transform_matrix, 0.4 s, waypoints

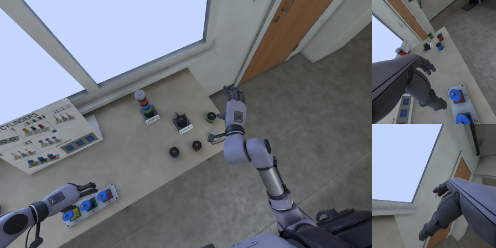R 457 -266 1204, 72 -12 -68, 57 -46 68, 96, tips 15 -12 123, 26 105 124, 5 106 125, -16 106 122, -40 102 103. L 308 389 1061, 0 0 -100, -41 91 0, 80, tips 15 1 125, 25 -94 126, 5 -95 126, -11 -40 66, -27 -38 59. Base. Camera 213 -19 1765, 34 -12 -93, -34 -94 0
right matrix: 0.397 0.570 0.719 0.457 0.881 -0.456 -0.125 -0.266 0.257 0.683 -0.683 1.204; gripper: 0.096; thumb: 0.015 -0.012 0.123; index: 0.026 0.105 0.124; middle: 0.005 0.106 0.125; ring: -0.016 0.106 0.122; little: -0.040 0.102 0.103
left matrix: -0.913 -0.408 0.000 0.308 -0.408 0.913 -0.002 0.389 0.001 -0.002 -1.000 1.061; gripper: 0.080; thumb: 0.015 0.001 0.125; index: 0.025 -0.094 0.126; middle: 0.005 -0.095 0.126; ring: -0.011 -0.040 0.066; little: -0.027 -0.038 0.059
base: 0.000 0.000 0.000

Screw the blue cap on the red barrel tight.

done
